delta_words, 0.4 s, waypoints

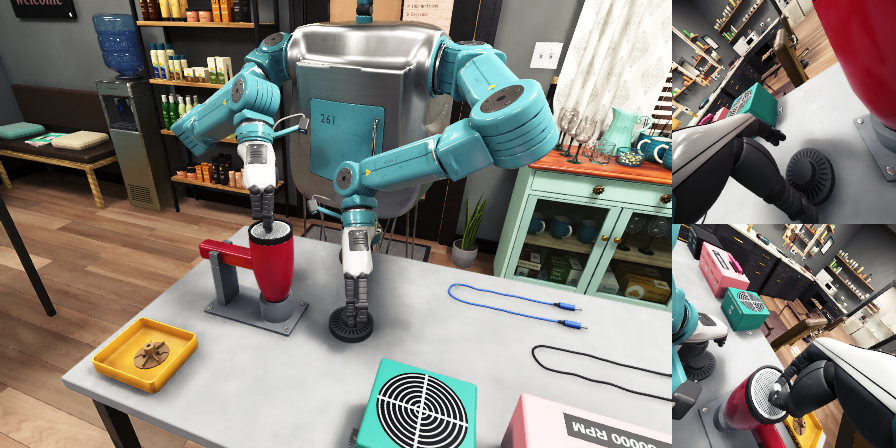R -115 306 553, 2 100 -1, 7 -2 -100, 1, tips 16 35 123, 17 57 125, 7 45 63. L 37 451 527, 0 100 -1, -8 1 100, 96, tips 15 11 123, 23 -102 125, 7 -104 126. Base. Camera 518, 1 48 88, 100 -1 0

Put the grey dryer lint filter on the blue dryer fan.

R left 1 down 5 away 1 tipaway 1 open 1t500499500i500501500m500500501 L left 1 down 29 near 3 tipaway 0t500499500i500498499m500500500 B500500500
